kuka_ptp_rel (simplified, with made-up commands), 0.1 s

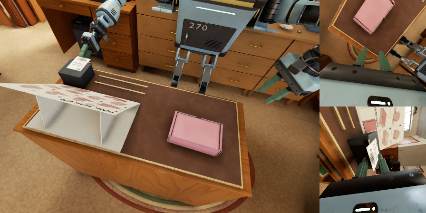R joints 139 129 -134 109 7 12 -32, 368 -602 92, 96 0 -27, 27 0 96, 30. L joints 141 44 -102 92 116 -82 -18, 543 203 275, 0 -26 -97, -90 -41 11, 34. Torso joints 385. Base. Camera 945 -75 625, -58 -9 -81, -25 97 7

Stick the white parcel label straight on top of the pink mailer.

R: PTP_REL {A1 0.04, A2 -0.01, A3 -0.04, A4 -0.06, A5 -0.01, A6 0.09, A7 -0.01}
R: GRIP(0.0)
